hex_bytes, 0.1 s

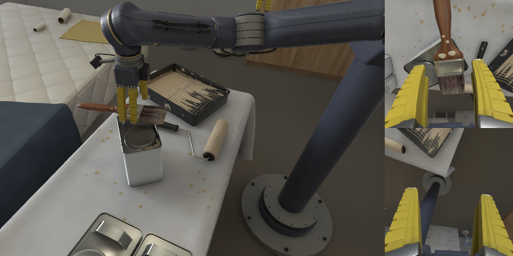R 271 290 995, 0 100 0, 10 0 100, 110. L -137 468 573, 0 100 0, 12 0 99, 89. Camera 675, 5 68 73, 100 -7 0

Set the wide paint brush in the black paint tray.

8008008008008008000028017FC832800800800336
